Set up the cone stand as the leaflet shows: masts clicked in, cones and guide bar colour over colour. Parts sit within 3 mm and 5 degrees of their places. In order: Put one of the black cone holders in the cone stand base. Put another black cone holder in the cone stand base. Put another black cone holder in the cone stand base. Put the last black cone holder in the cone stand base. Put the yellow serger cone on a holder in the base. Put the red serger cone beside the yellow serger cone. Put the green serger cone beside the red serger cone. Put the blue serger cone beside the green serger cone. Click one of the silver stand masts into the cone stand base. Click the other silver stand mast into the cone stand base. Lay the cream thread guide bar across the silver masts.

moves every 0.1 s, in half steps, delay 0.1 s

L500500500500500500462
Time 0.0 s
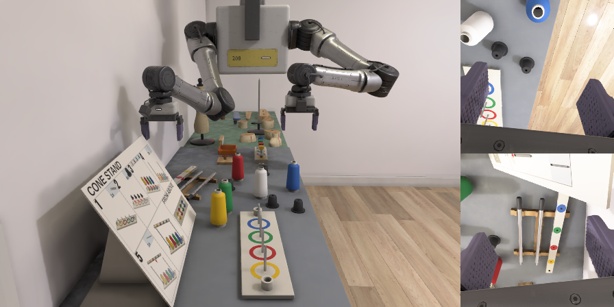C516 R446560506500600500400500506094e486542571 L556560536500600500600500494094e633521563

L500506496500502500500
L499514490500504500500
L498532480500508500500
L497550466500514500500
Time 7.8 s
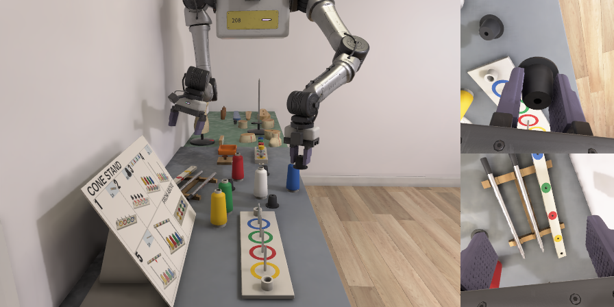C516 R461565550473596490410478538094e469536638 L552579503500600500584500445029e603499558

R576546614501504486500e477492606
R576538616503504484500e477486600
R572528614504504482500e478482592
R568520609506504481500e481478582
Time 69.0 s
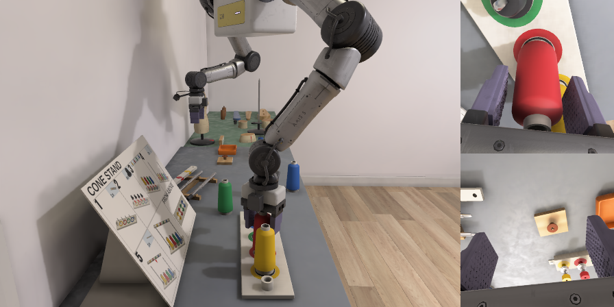C516 R460570632500600500513500599094e519505685 L518601439500600500583500445058e564487443

L502484501
L501466503
L497448505501500498514
L492440523
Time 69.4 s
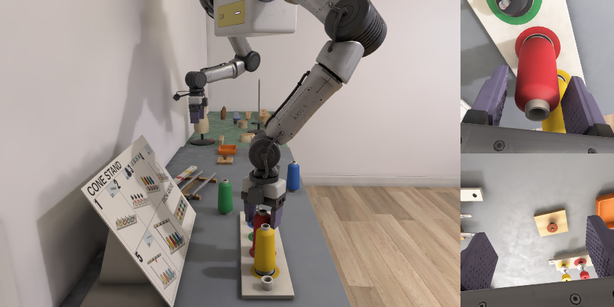C516 R460570632500600500513500599094e519505685 L518593439500600500584500445058e566481441

L485444541
L477460567
L470474586
L467488597
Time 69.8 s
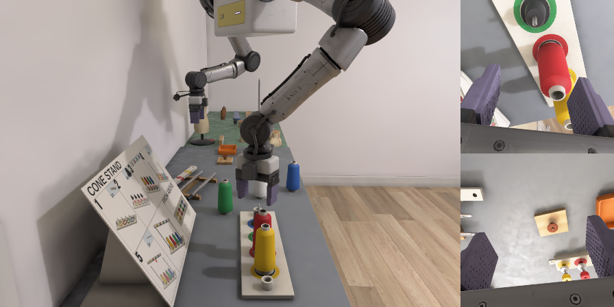C516 R460570632500600500513500599094e519505685 L513584453501600500583500445072e568478440

L467496602
L466500604
L464500603
L464502603e475560530
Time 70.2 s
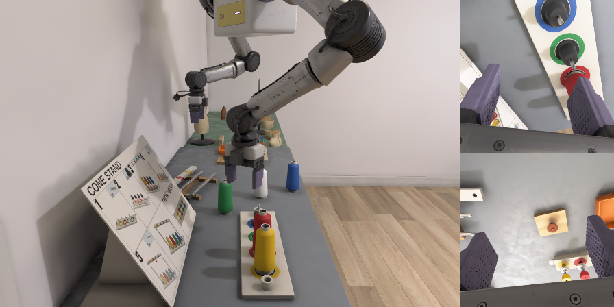C516 R460570632500600500513500599094e519505685 L506583476501600500584500445072e565490445

L466504604e470564535
L466508599e470566541
L470514592e470564544
L476518575
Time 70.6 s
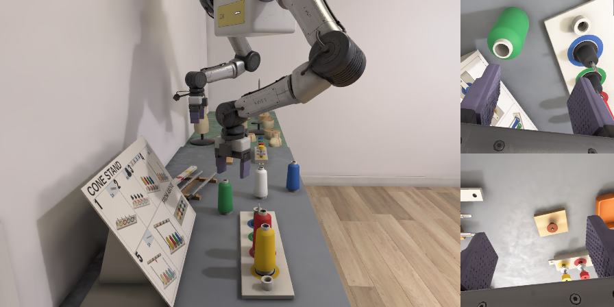C516 R460570632500600500513500599094e519505685 L498585497501600500584500445072e558504454

L482522556
L490520531
L496514514
L499508502
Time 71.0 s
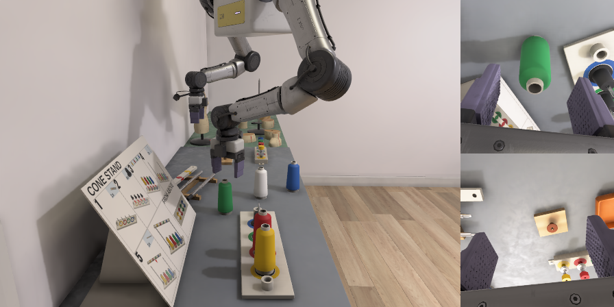C516 R460570632500600500513500599094e519505685 L496589505501600500584500445072e555511460

hold
L500500500
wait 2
L499504497
L497510492
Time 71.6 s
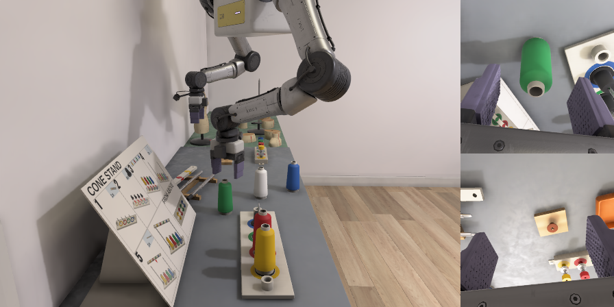C516 R460570632500600500513500599094e519505685 L496589505501600500584500445072e555511460

L493518488499500502500
L491528482
L492538485
L494542488
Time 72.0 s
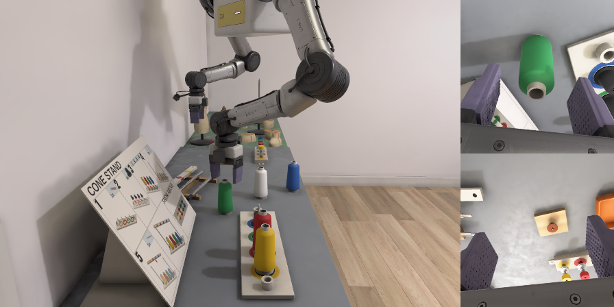C516 R460570632500600500513500599094e519505685 L494595502500600500584500445072e554512461

L496540494
L499534497500500500467
L500524500
L501514503
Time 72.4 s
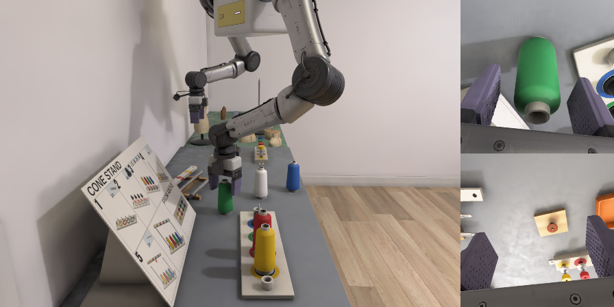C516 R460570632500600500513500599094e519505685 L493603501500600500584500445072e552515464

L500506500
hold
hold
hold
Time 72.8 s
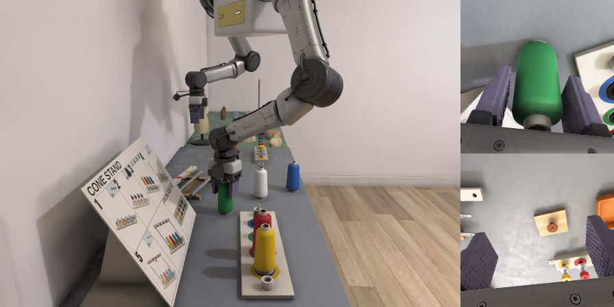C516 R460570632500600500513500599094e519505685 L493604501500600500583500445044e552515464

hold
hold
L500494500500500500496
L501484498
L505472494500498500500e505484480
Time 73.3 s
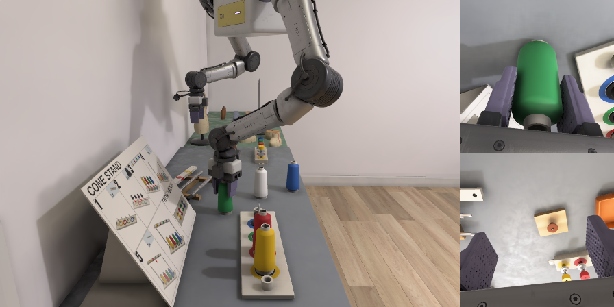C516 R460570632500600500513500599094e519505685 L493603501500600500583500445042e553514463

L510462485
L516450470500496500500
L525444457500492500500
L534444443500490500500
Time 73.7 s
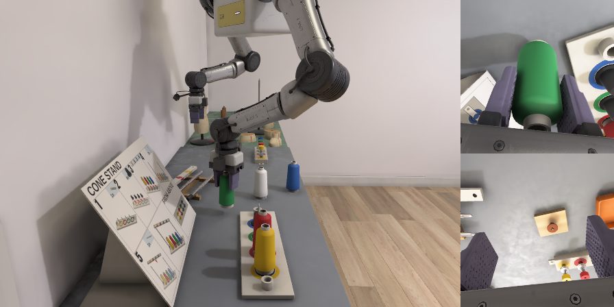C516 R460570632500600500513500599094e519505685 L496594497500600500585500447042e557507456

L539448432500488500500
L542454425500486500500
L545458424500486500500
L544464421500488500500
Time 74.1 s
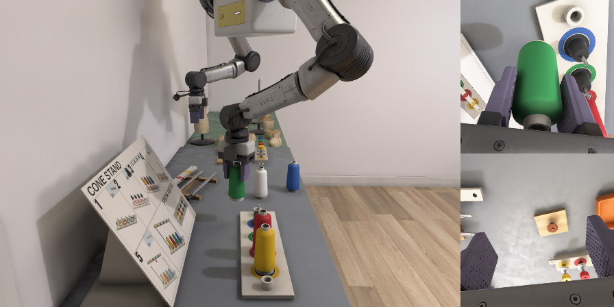C516 R460570632500600500513500599094e519505685 L505583481499600500590500456042e566491446

L545474419500488500500
L543484423500486500500
L539494432500488500500
L529502449500492500500
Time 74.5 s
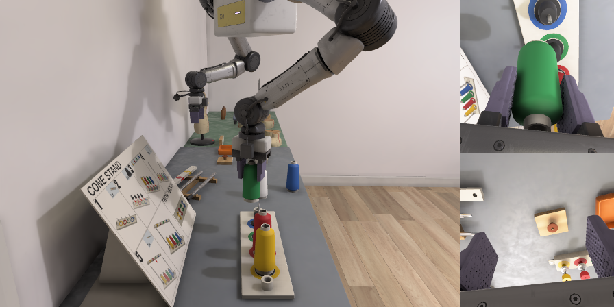C516 R460570632500600500513500599094e519505685 L515578464499600500594500465042e572476441

L520508463498494499500
L511510481
L505510494500498500500
hold
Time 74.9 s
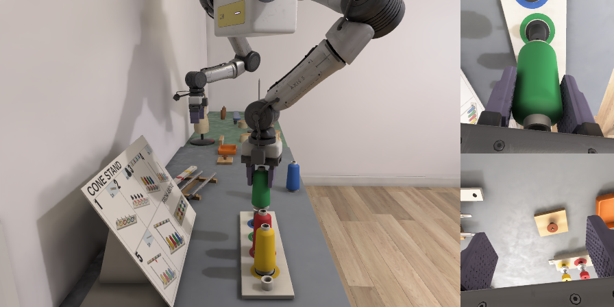C516 R460570632500600500513500599094e519505685 L518579458500600499595500468042e572474441

hold
hold
L498510499
L498522499
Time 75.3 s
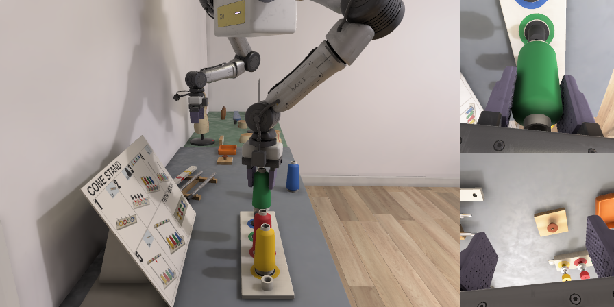C516 R460570632500600500513500599094e519505685 L519580457500600500595500469042e572475441

L497540501501502498500e488530507
L500556500e483540512
L498560499
L500556500
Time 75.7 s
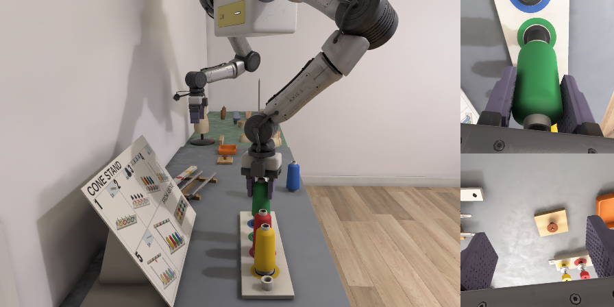C516 R460570632500600500513500599094e519505685 L518590457501600500595500468042e569483444

L500546500
L500534500
L500522500
L500514500
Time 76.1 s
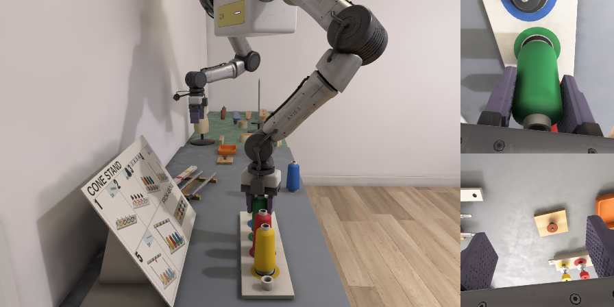C516 R460570632500600500513500599094e519505685 L518600457501600500595499468042e568490447

hold
hold
L500500500
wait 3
L500500500500500500516
hold
hold
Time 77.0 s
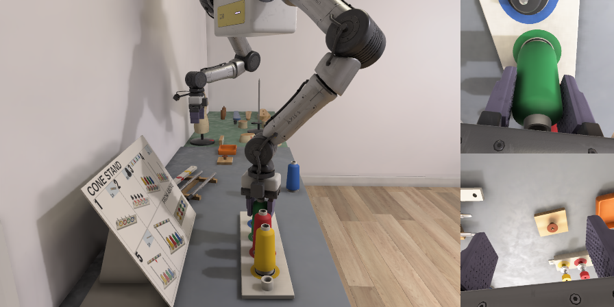C516 R460570632500600500513500599094e519505685 L518600457500600500595500468042e568490447

hold
hold
hold
hold
L500494500
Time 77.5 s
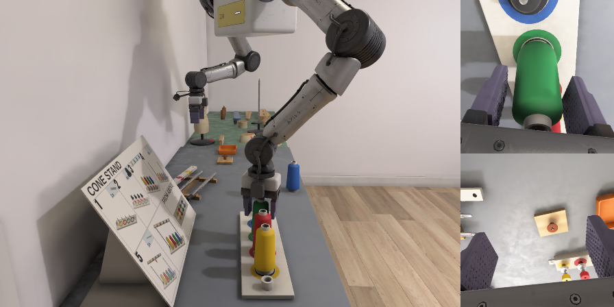C516 R460570632500600500513500599094e519505685 L518600457500600500595500468058e568490447

L500484500
L502468501
L502450505500500500514
L509442518
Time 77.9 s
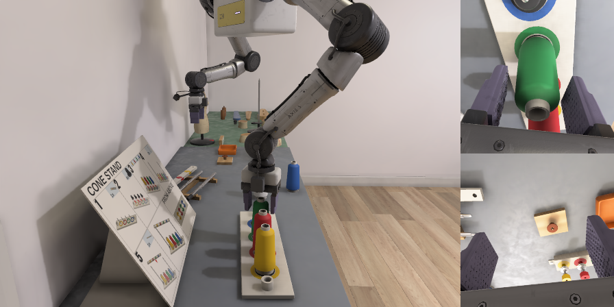C516 R460570632500600500513500599094e519505685 L518594458500600500595500468058e569485444

L515442534
L524452558
L532464577
L538478589
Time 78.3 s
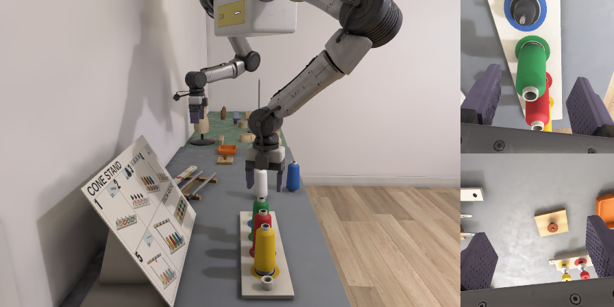C516 R460570632500600500513500599094e519505685 L523583470500600500595500468072e574478443

L539486594
L540492597
L540498597
L540500597
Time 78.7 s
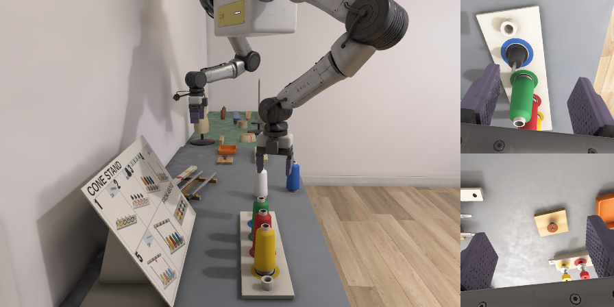C516 R460570632500600500513500599094e519505685 L532581491500600500595499468072e579483448

L540500599e520538536
L540500597e520540541
L540500597e525540545
L540500597
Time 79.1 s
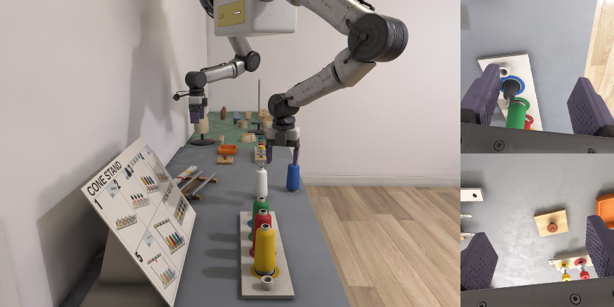C516 R460570632500600500513500599094e519505685 L541580512500600500595500468072e584492457

L540502597
L540506597
L539510594
L538516589
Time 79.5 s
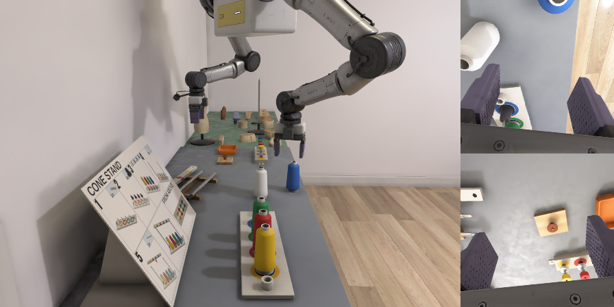C516 R460570632500600500513500599094e519505685 L550582534500600500595500468072e591501472

L536524583e516532563
L528526567e508528553
L519526549e505520540
L511520528e501514525
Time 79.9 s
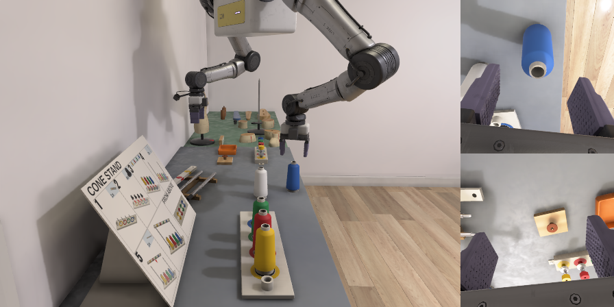C516 R460570632500600500513500599094e519505685 L556587549500600500595500468072e593507484

L506514512
L502508501
hold
hold
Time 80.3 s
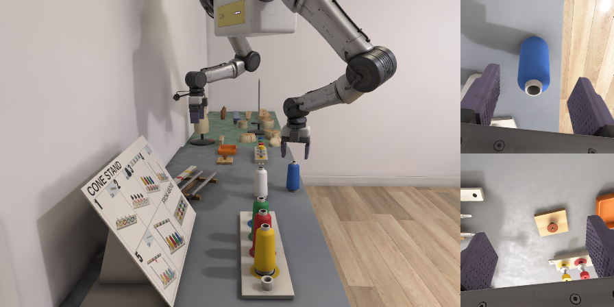C516 R460570632500600500513500599094e519505685 L557589550501600500595499468072e593508486

L498506495
L495512491
L493522486
L493530481
L494538484
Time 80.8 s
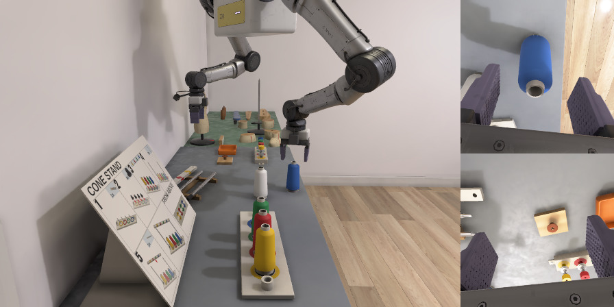C516 R460570632500600500513500599094e519505685 L556593548500600500595500468072e592509485

L496544489502498501500
L497542496
L499534497499500502467
L500522500e489510504
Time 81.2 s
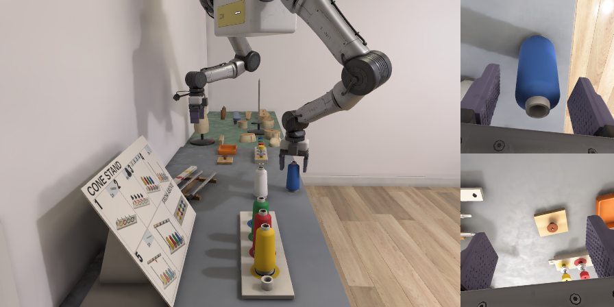C516 R460570632500600500513500599094e519505685 L555602546500600501595500469072e590511487

L500512500
hold
hold
hold
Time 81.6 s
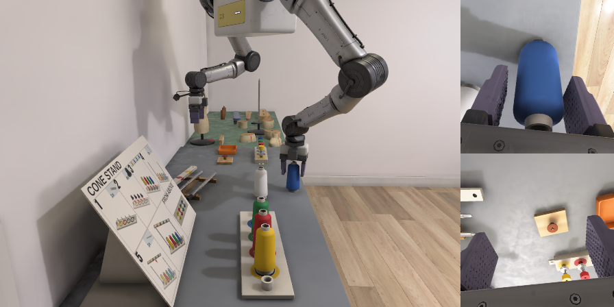C516 R460570632500600500513500599094e519505685 L555604546499600500595501469049e589512487

hold
hold
hold
L502492501500500500496
L501484498
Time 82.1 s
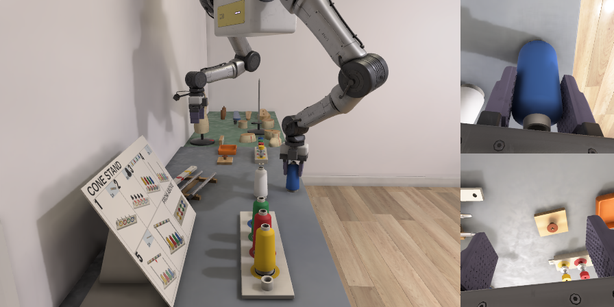C516 R460570632500600500513500599094e519505685 L555604546499600500595501469042e589512487

L495472491
L490462480500502500500
L480456462500504500500
L470452446500506500500
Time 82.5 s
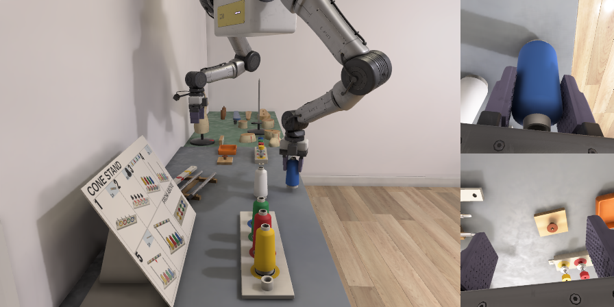C516 R460570632500600500513500599094e519505685 L554597543499600500595501468042e590508481

L463454429500508500500
L458458420500508500500e474466428
L456462415500510500500
L454466414500510500500
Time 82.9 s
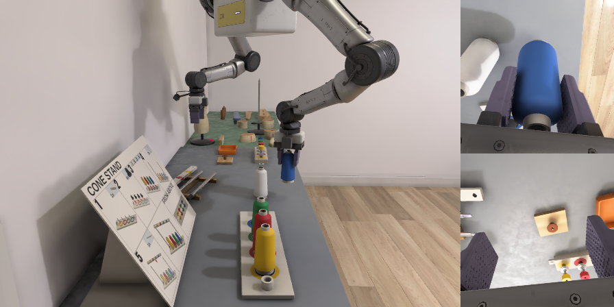C516 R460570632500600500513500599094e519505685 L545587527500600500593501462042e585500466

L454470414500508500500
L454472414500508500500
L453476413500510500500
L454480411498510499500
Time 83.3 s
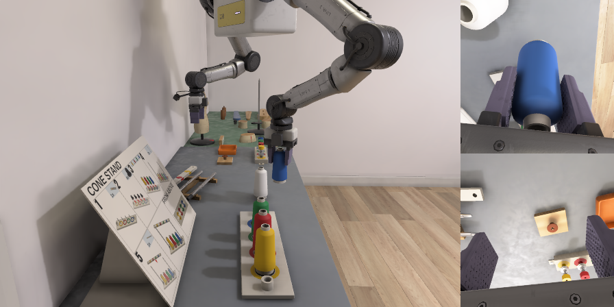C516 R460570632500600500513500599094e519505685 L535581508500600501590501456042e580490453

L452484411500510500500
L454488411500510500500
L456494415500508500500
L459500423500508500500
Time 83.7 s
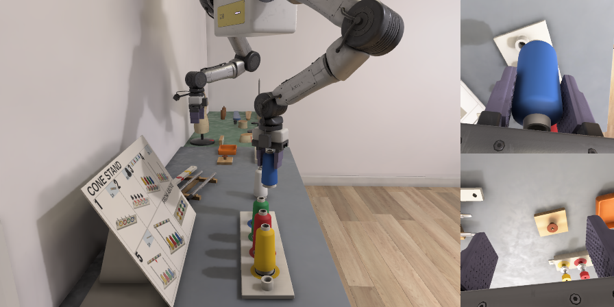C516 R460570632500600500513500599094e519505685 L525577488500600500586500449042e575482445

L468506441499506502500
L478510458497504501500e485494490
L488512479
L495510491
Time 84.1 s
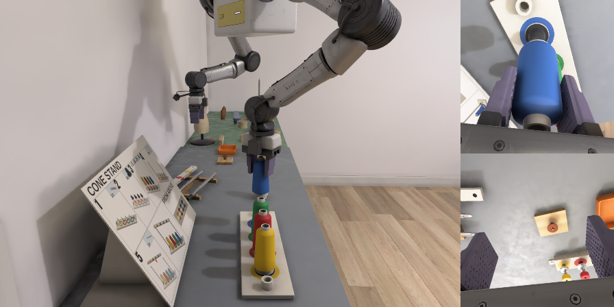C516 R460570632500600500513500599094e519505685 L519579476500600500584500445042e571480443

L501506498
hold
hold
L499508502503502499500
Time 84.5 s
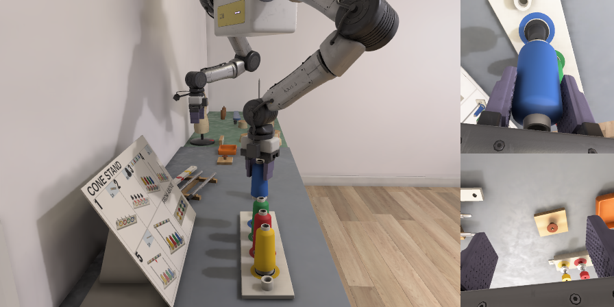C516 R460570632500600500513500599094e519505685 L518580476500600500584500445042e571481443

L499522502
L497540501
L499556502
L501560503
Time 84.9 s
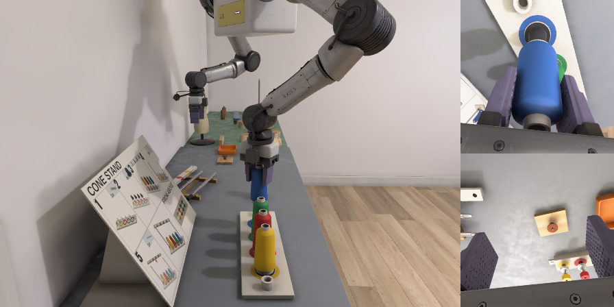C516 R460570632500600500513500599094e519505685 L518587476500600501583500445042e570487446

L502554501
L500544500
L500534500
L500522500
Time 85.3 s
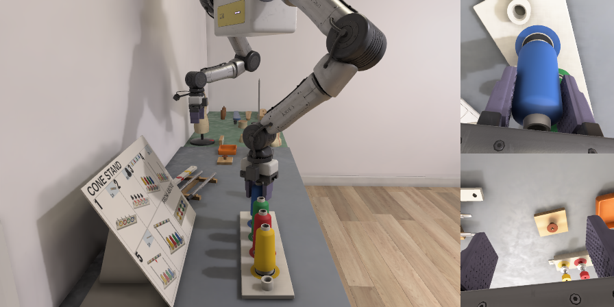C516 R460570632500600500513500599094e519505685 L518598476500600501583500445042e568494449

L500512500
L500506500
hold
hold
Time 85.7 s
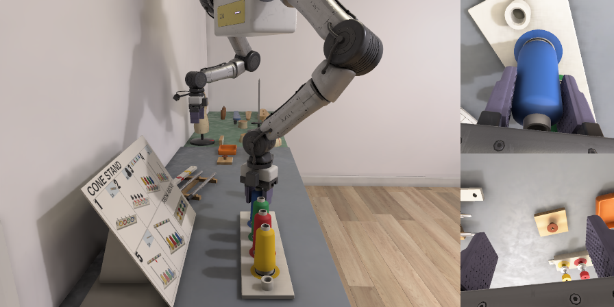C516 R460570632500600500513500599094e519505685 L518600476500600501583500445042e568495450

L500500500
hold
hold
hold
L500500500500500500516
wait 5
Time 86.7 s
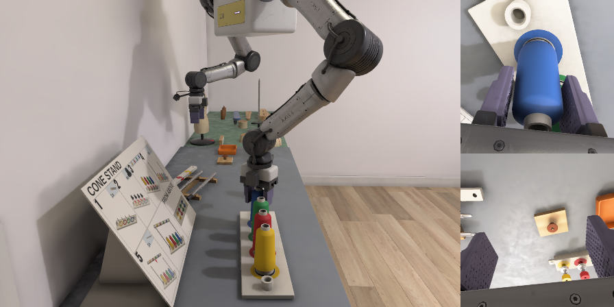C516 R460570632500600500513500599094e519505685 L518600476500600501583500445057e568495450

L500496500
L500490500
L500476500
L499456502
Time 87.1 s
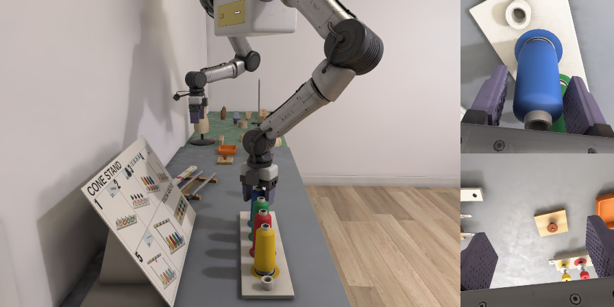C516 R460570632500600500513500599094e519505685 L518599476500600501583500445058e568493449

L496442509500498500486
L487434523
L476432542500496500500
L467438560500492500500
